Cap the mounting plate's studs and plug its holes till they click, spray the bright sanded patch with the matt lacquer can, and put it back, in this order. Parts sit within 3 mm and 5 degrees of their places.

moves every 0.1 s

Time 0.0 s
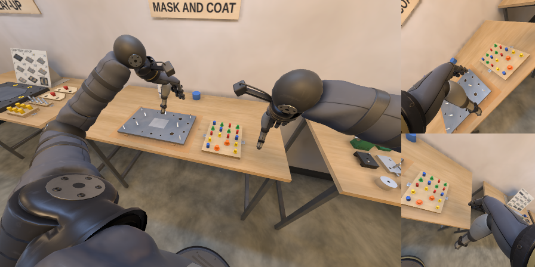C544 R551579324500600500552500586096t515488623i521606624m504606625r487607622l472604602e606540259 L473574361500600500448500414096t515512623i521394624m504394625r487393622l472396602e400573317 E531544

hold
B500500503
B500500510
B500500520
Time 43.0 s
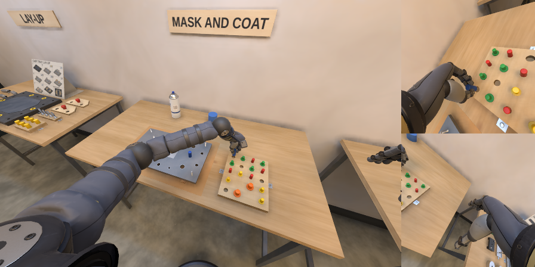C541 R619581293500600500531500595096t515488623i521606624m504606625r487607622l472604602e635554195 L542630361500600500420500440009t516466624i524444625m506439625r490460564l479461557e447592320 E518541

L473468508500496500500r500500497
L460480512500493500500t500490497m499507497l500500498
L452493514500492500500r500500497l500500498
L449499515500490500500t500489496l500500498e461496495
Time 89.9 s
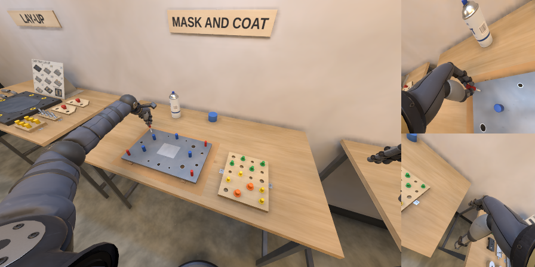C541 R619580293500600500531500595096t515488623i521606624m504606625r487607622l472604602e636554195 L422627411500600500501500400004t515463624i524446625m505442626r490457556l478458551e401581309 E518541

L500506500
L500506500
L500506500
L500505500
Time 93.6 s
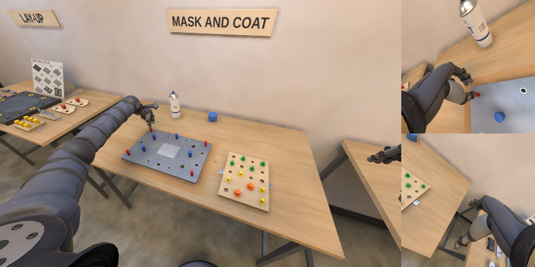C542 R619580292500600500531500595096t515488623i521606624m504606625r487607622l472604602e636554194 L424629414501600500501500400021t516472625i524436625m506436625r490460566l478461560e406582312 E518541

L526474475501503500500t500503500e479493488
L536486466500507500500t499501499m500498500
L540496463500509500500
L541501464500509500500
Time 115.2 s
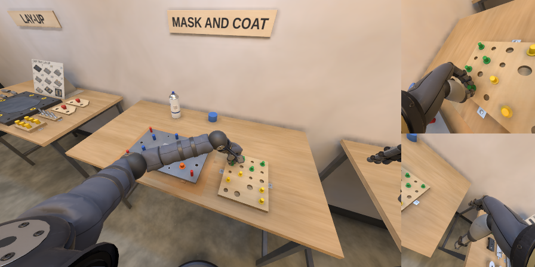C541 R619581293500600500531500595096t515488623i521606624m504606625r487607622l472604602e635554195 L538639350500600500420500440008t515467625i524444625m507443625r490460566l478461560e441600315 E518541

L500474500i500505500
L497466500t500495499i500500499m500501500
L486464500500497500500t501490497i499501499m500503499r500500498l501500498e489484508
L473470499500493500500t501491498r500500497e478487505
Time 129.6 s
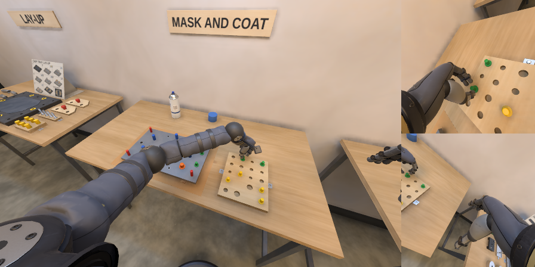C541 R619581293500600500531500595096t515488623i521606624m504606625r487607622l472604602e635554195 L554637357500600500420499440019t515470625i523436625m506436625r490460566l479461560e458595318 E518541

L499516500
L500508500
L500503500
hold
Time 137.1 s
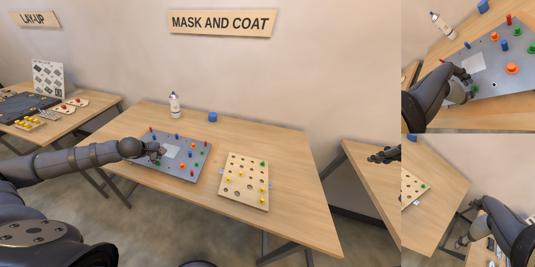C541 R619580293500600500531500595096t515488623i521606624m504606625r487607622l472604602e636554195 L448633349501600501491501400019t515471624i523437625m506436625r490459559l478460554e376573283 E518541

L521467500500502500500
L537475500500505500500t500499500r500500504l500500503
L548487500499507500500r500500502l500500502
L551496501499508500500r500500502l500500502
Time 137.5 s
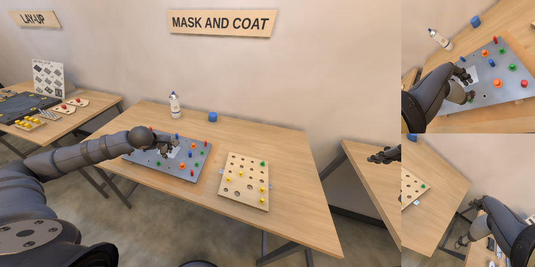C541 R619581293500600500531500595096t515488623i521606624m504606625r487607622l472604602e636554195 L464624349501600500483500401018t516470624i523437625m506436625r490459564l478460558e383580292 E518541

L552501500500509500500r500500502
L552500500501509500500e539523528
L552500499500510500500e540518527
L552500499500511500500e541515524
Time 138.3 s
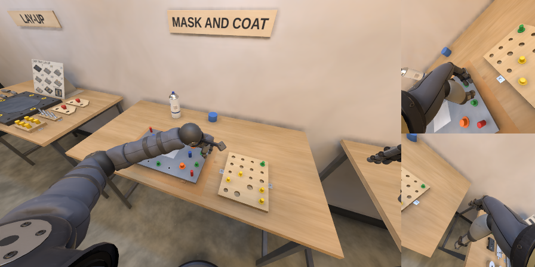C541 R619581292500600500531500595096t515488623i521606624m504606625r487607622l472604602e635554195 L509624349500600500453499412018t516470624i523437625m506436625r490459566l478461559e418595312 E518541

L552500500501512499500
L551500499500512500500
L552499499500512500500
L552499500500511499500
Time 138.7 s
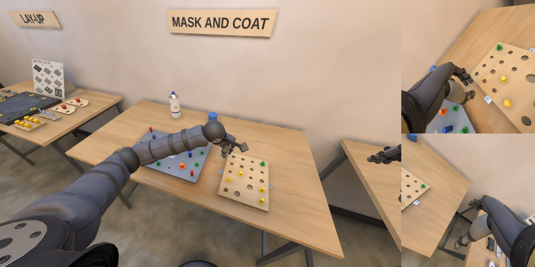C541 R619581293500600500531500595096t515488623i521606624m504606625r487607622l472604602e635554195 L532624349500600499438499422018t516470624i523437625m506436625r490459566l478461559e437596317 E518541

L552500500500511499500
L551500500501511499500e542493504
L551500500501510499500e543490503
L551500500500509500500
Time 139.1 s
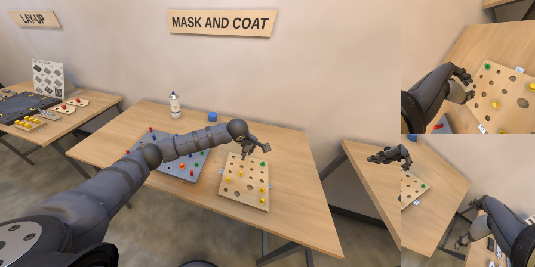C541 R619581293500600500531500595096t515488623i521606624m504606625r487607622l472604602e636554195 L554624349500600500426500433018t516470624i523437625m506436625r490459566l478461559e456593319 E518541

L552500499500508500500
L550502499501507499500
L541514500501505499500
L530526501500503499500e526497491
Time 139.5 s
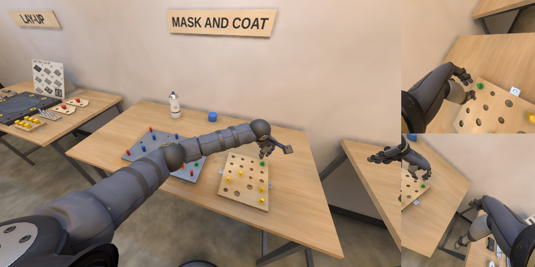C541 R619581293500600500531500595096t515488623i521606624m504606625r487607622l472604602e635554195 L574628348500600500420499440018t516470624i523437625m506436625r490459566l478461559e475589316 E518541

L515531501e512499495
L503528501e501500499
L498523500e497501501
L498516500e498501501
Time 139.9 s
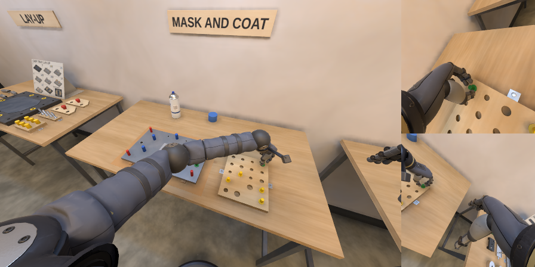C541 R619581292500600500531500595096t515488623i521606624m504606625r487607622l472604602e636554195 L576639348500600500420500440018t516470624i523437625m506436625r490459566l478461559e479589315 E518541

L499508501
hold
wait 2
L500501500t499495500i500503500m500504500
L500502500e500496502
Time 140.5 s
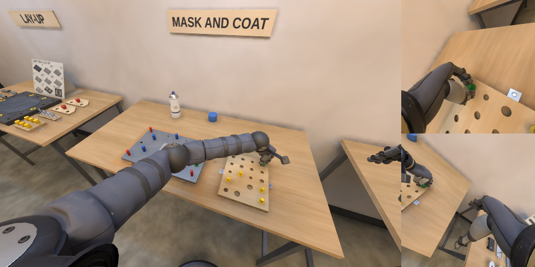C541 R619580293500600500531500595096t515488623i521606624m504606625r487607622l472604602e636554195 L576640349500600500420500440017t515469624i523437625m506437625r490459566l478461559e479589315 E518541

Lt500495500i500503500m500504500
Lt500495500i500503500m500504500
Lt500496500i500503500m500504500
L500499500t500501500i500503500m500500501
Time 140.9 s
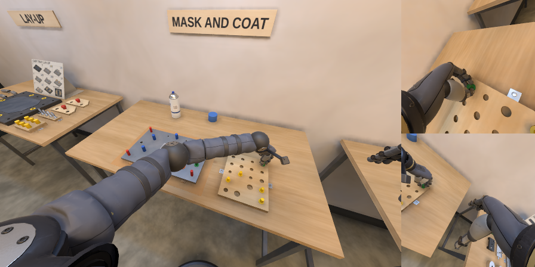C541 R619580293500600500531500595096t515488623i521606624m504606625r487607622l472604602e635554195 L576640349500600500420500440008t515464625i524441625m506441626r490459566l478461559e478588315 E518541

L500494500t500501500i500504501m500499500e499493503
L500486500e498489505
L499474500i500505500e497486507
L497465500t500496499i500502499m500502499
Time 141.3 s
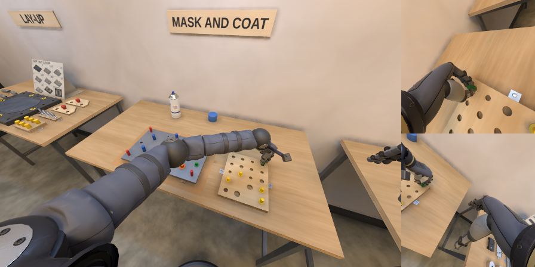C541 R619581293500600500531500595096t515488623i521606624m504606625r487607622l472604602e635554195 L576635349501600500420500440008t515465625i524445626m506440626r490459566l478461559e478584317 E518541

L485464503500499500500t501491497i499504498m500505498r500500499l501500499
L471469507500497500500r500500497l501500497
L458482511500495500500
L450494512500494500500t501492498i499504499m500505499r500500497
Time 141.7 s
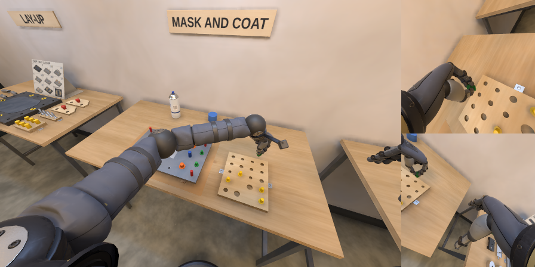C541 R619581293500600500531500595096t515488623i521606624m504606625r487607622l472604602e635554195 L565622352501600500422501437004t515463624i523446625m506441625r490459563l479461557e466580323 E518541

L446500512499493501500t501490497i499505498m500505498r500500497l500500498
L447500513499492500500t501489497m499506498l500500498
L448500513500492500500t501488496i499506498m499507497r500500497l500499498
L448501512500491501500t501486496i499506498r500500497l501499498
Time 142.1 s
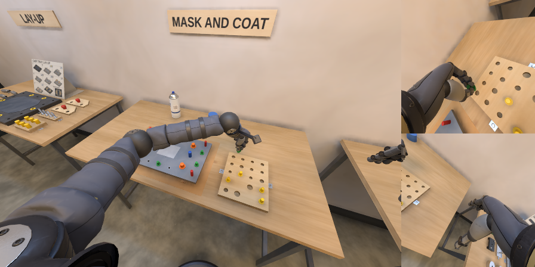C541 R619581293500600500531500595096t515488623i521606624m504606625r487607622l472604602e635554195 L543622357501600500430501429003t515462624i524447625m506442625r490460560l479460554e446583324 E518541

L448500512500490501500m500508496l500499498
L448501512499490500500r500499498l500499498
L447501513499490500500t500487495r500499498
L447500513500489500500e460494491
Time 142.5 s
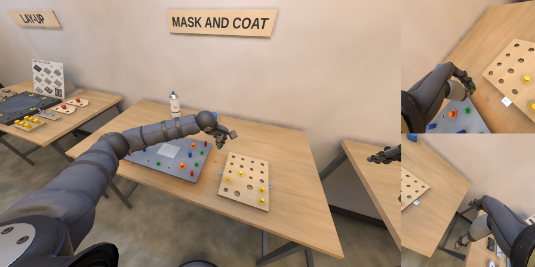C541 R619580293500600500531500595096t515488623i521606624m504606625r487607622l472604602e635554195 L523622362501600500440501420002t515461624i524448625m506441625r490459558l478459552e427583321 E518541

L448500512500489501500
L448499512500489500500m500509496r499499499l500499499
L448500512500488500500
L448501513500488500500
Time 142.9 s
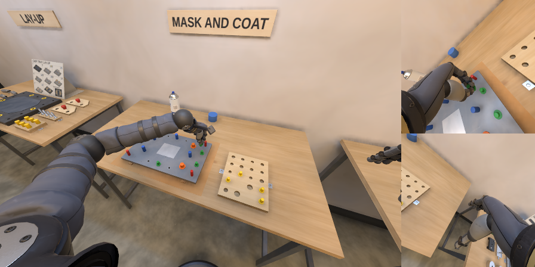C541 R619581293500600500531500595096t515488623i521606624m504606625r487607622l472604602e635554195 L497622368501600500457501410002t515461624i524448625m507441625r490458556l478458551e411581316 E518541

L448500513499489501500
L447500513499489501500
L448500512500488500500e472489483
L448500512500489500500e473488482
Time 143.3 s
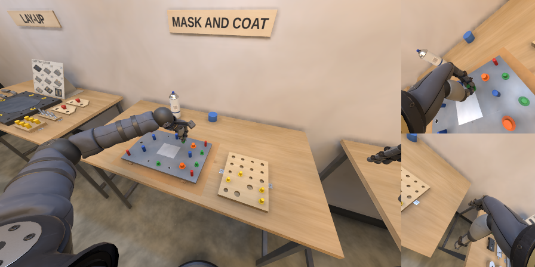C541 R619581293500600500531500595096t515488623i521606624m504606625r487607622l472604602e635554195 L477622373501600500470500404002t515462624i524448625m507441625r490458556l478458551e398578308 E518541

L448500512500489500500e475488482
L447501512500489501500
L447501513500490501500
L448500513500491500500t500488496i499503499m499510496r500499500
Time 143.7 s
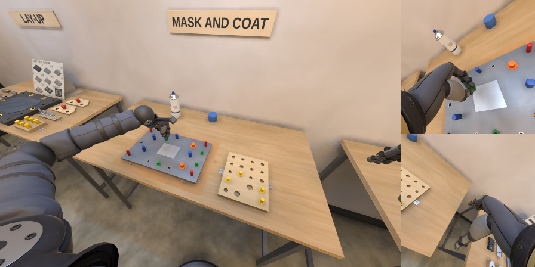C541 R619581293500600500531500595096t515488623i521606624m504606625r487607622l472604602e636554195 L452622379500600500488500401002t515462624i524448625m507441625r490458556l478458551e388573301 E518541

L448500513500491500500
L448500512500492500500
L448500512500493500500
L450500512501493500500t500490496i499502499m500508496
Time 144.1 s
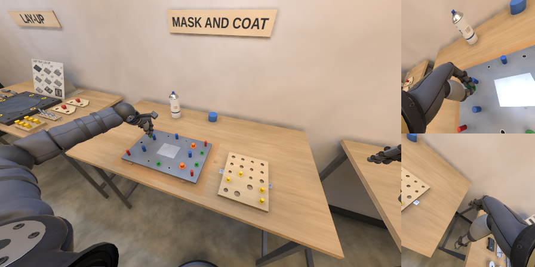C541 R619581293500600500531500595096t515488623i521606624m504606625r487607622l472604602e636554195 L429622384501600500500500400002t515462624i524448625m506442626r490457556l478458551e382570294 E518541

L457504510501494500500t499492497i499501499
L466509508500496501500t499491497
L479519505500498501500
L491526502
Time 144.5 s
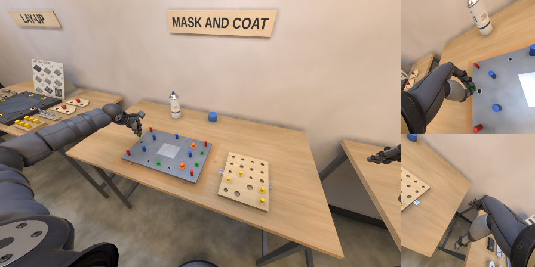C541 R619581293500600500531500595096t515488623i521606624m504606625r487607622l472604602e636554195 L414627388500600500507500400003t515462624i523448624m507442625r490457556l478458551e380569291 E518541

L498524501
L500517500500500500500
L500509500
hold
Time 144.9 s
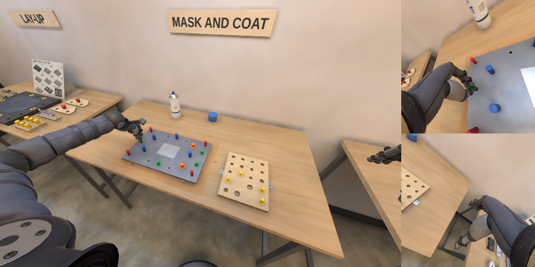C541 R619581293500600500531500595096t515488623i521606624m504606625r487607622l472604602e636554195 L413634388500600500507500400003t515462624i523448624m507442625r490457556l478458551e381571292 E518541

hold
hold
L501501500
L501503501
L501505501
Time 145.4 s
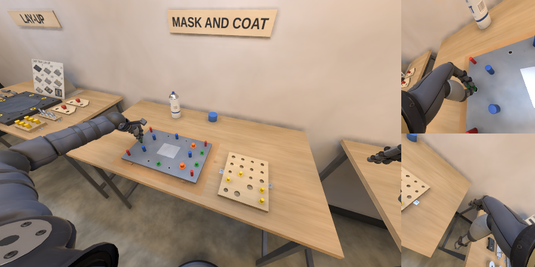C541 R619581293500600500531500595096t515488623i521606624m504606625r487607622l472604602e636554195 L414635388500600500507500400003t515462624i523448624m507442625r490457556l478458551e381572292 E518541

L500505500
L499506500
L499506500
L500506500i500501500m499509496
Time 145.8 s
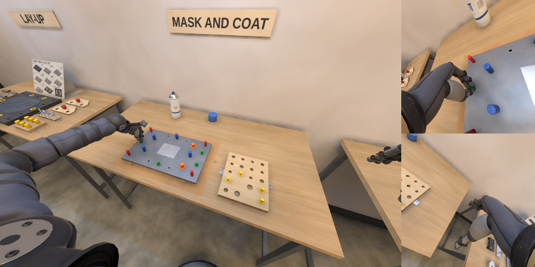C541 R619581293500600500531500595096t515488623i521606624m504606625r487607622l472604602e636554195 L414638388500600500507500400003t515462624i523448624m507442625r490457556l478458551e381573292 E518541

L500505500
hold
hold
L500500500t499489497
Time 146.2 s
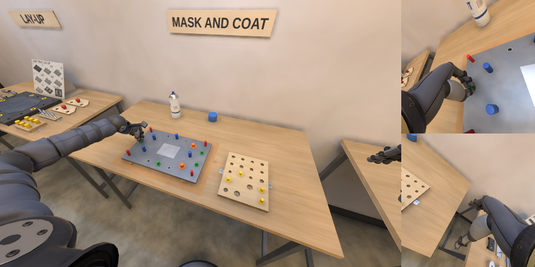C541 R619581293500600500531500595096t515488623i521606624m504606625r487607622l472604602e635554195 L414639388500600500507500400003t515462624i524448625m506442625r490457556l478458551e381573293 E518541

Lt499491497m500508496
L500501500
L500505500e500498500
L500510500
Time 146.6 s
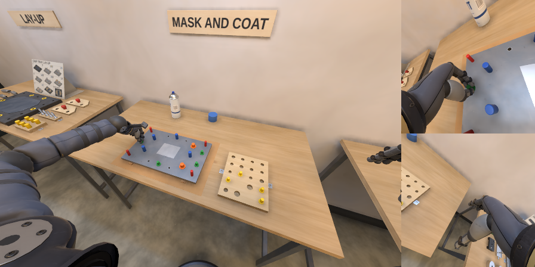C541 R619581293500600500531500595096t515488623i521606624m504606625r487607622l472604602e635554195 L414640388500600501507501400003t515463624i524448625m506443624r490457556l478458551e381573293 E518541

L499514500
L500518499t500488496
L500518500t500486496
L499520499t502485495i499504499m500506499
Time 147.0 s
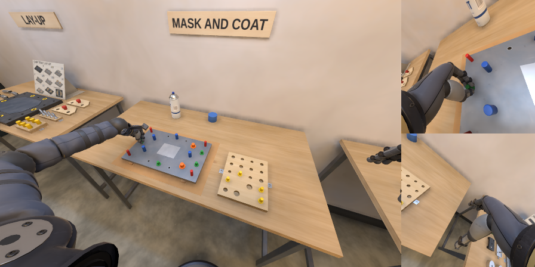C541 R619581293500600500531500595096t515488623i521606624m504606625r487607622l472604602e635554197 L414641390500600502507502400002t515464624i523449624m506443624r490457556l478458551e381574294 E518541

L499520499
hold
Lm500505498
hold
L499519499t501489497i499502499m500504499
L499511499t500497499i500501500m500501500
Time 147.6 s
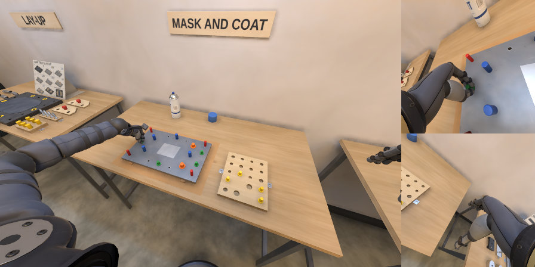C541 R619581293500600500531500595096t515488623i521606624m504606625r487607622l472604602e635554197 L414641390500600502507502400002t515464624i523449624m506443624r490457556l478458551e381574294 E518541

L499503499t500501500i500499500m500499500
L499501500t500503500i500498500m500498500
L500499499t500503500i500496500m500497500
L500492499t500504500i500493500m500495500
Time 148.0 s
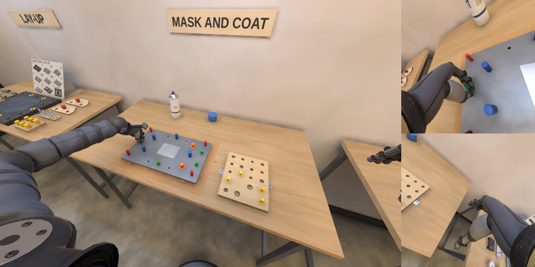C541 R619581293500600500531500595096t515488623i521606624m504606625r487607622l472604602e635554195 L414640388500600500507500400009t515467625i523446624m506440625r490457556l478458551e382573293 E518541

L500484499t500504500i501488501m500493501r500502504l500500503
L502471499i500489501r500501503l501502505
L507463496i500494501m500499501r500502507l501503506
L522467488500502500500m500501500l500501503
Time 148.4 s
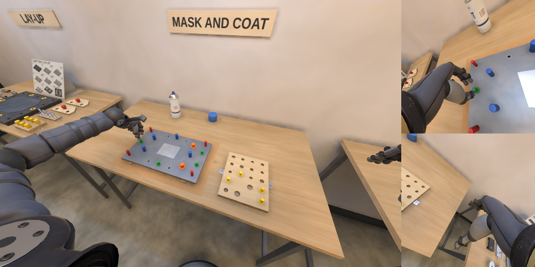C541 R619581293500600500531500595096t515488623i521606624m504606625r487607622l472604602e636554195 L416628387500600501507501400020t515470625i524436625m506435626r490459562l479460556e380570291 E518541

L536478479500505500500r500500504l500500502
L543489475500506500500r500500502l500500502
L545497474499507500500r500500502
L547501473499508499500e503502504
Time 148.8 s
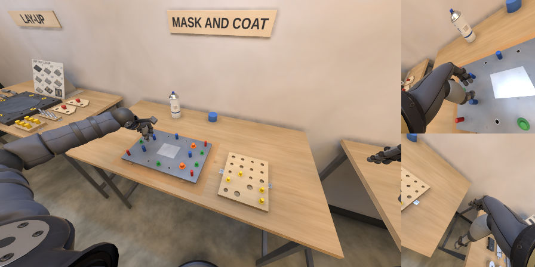C541 R619581293500600500531500595096t515488623i521606624m504606625r487607622l472604602e635554195 L435624376500600500497500400019t515470625i524436625m506436625r490459565l478460559e379569291 E518541

L547501473500509499500e505503506
L546500474500509500500r500500501l501501501e506504508
L546501473499509500500
L546500473499510500500
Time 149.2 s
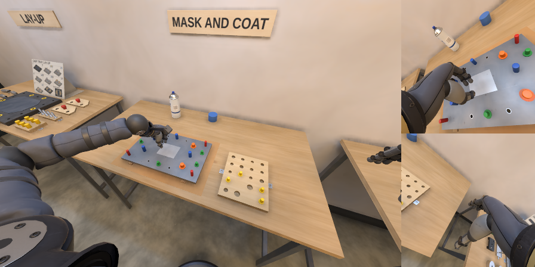C541 R619581293500600500531500595096t515488623i521606624m504606625r487607622l472604602e635554195 L455624364500600500484500401019t515470625i524436625m506436625r490460566l479461560e382571295 E518541

L547500474500511500500
L546500474500511500500
L546501473500511500500
L546500473500511499500
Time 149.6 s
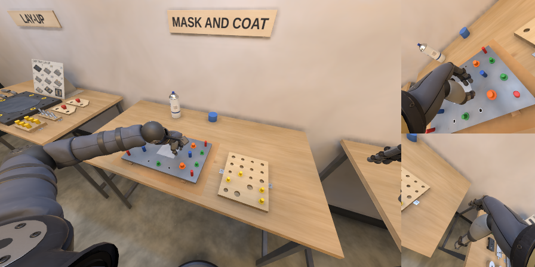C541 R619581293500600500531500595096t515488623i521606624m504606625r487607622l472604602e636554195 L475624353500600501467501405019t515470625i524436625m506436625r490460566l479461560e389576301 E518541

L547500474500511499500
L546500474499511500500e527511520
L546500473499512500500e530510520
L546500473500512500500e533512519
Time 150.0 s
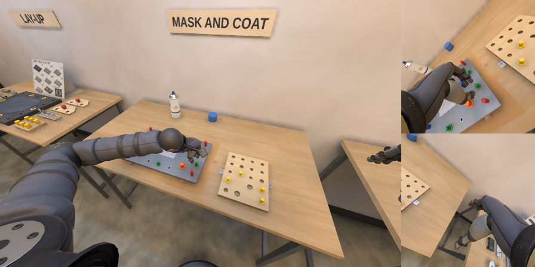C541 R619581293500600500531500595096t515488623i521606624m504606625r487607622l472604602e636554195 L492624343500600500454500411019t515470625i524436625m506436625r490460566l479461560e401582309 E518541

L547500473500511500500e536513518
L546499474500511500500e539511517
L546500473500511500500e540511515
L546500473500510500500e542510514
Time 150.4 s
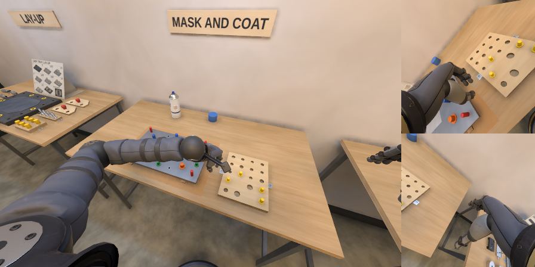C541 R619581293500600500531500595096t515488623i521606624m504606625r487607622l472604602e635554195 L513624331500600500440500420019t515470625i524436625m506436625r490460566l479461560e417587316 E518541

L546500473500510500500e544509512
L546500474500510499500e546508508
L546500473500509499500e546506506
L546499473500508500500
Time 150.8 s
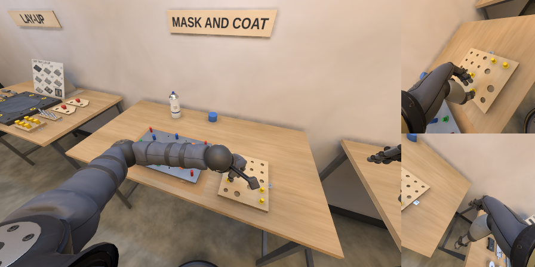C541 R619581293500600500531500595096t515488623i521606624m504606625r487607622l472604602e636554195 L535624318500600500428500431019t515470625i524436625m506436625r490460566l479461560e437590320 E518541

L546500473500508500500
L546500474500508499500
L544503474500507499500
L537514478500505500500
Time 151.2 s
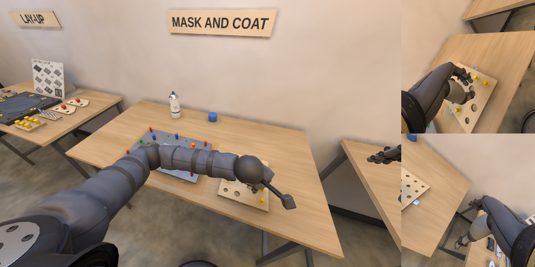C541 R619581293500600500531500595096t515488623i521606624m504606625r487607622l472604602e635554195 L555625307500600500421500439019t515470625i524436625m506436625r490460566l479461560e458592319 E518541

L527526484500503500500e525509491
L514531492
L504528498
L499522500
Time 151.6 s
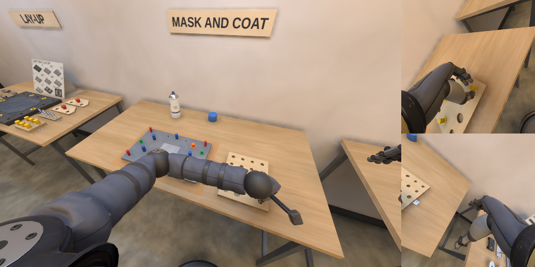C541 R619581293500600500531500595096t515488623i521606624m504606625r487607622l472604602e635554195 L560637303500600500420500441019t515470625i524436625m506436625r490460566l479461560e464597316 E518541

L499515500
hold
L500502500
hold
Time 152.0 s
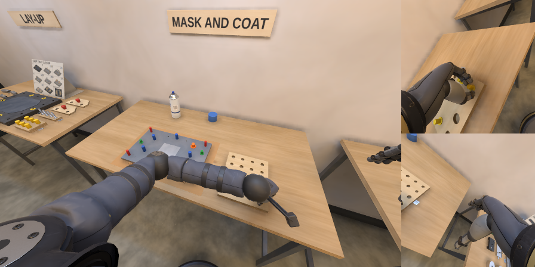C541 R619581293500600500531500595096t515488623i521606624m504606625r487607622l472604602e635554195 L560640304500600500420500441019t515470625i524436625m506436625r490460566l479461560e463599315 E518541

hold
Lt500494500i500505500m500505500
L500501501
Lt500494500i500505500m500505500
Lt500494500i500506500m500505500
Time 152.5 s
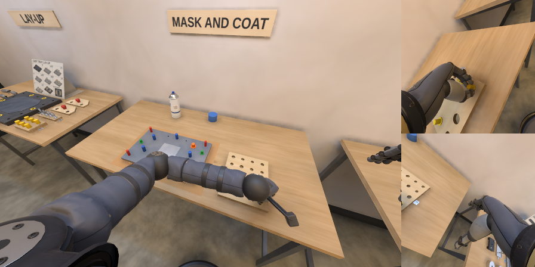C541 R619581293500600500531500595096t515488623i521606624m504606625r487607622l472604602e635554195 L560640304500600500420500441009t515465625i524441626m506441625r490460566l479461560e463599315 E518541

Lt500495500i500505500m500505500
L499499500t500500499i500506500m500500499
L499494500t500495498i499502499m500502498
L500487500t501489496i499504498m500505497r500500498l500499498
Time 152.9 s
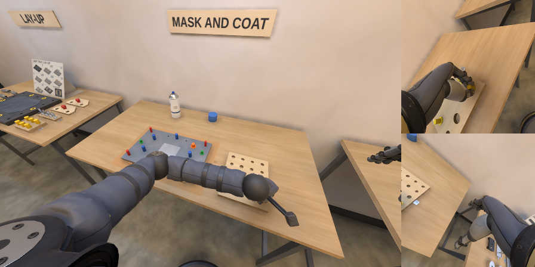C541 R619581293500600500531500595096t515488623i521606624m504606625r487607622l472604602e635554195 L560639304500600500420500440006t515465625i524445626m506442625r490460566l479461560e463599315 E518541

L500475500t502487496r500500497l501500497
L498466500i499504498
L487464505500499500500r500500497l501500497e494482511
L474468510500497500500t501490497i499505498r500500497e481483512
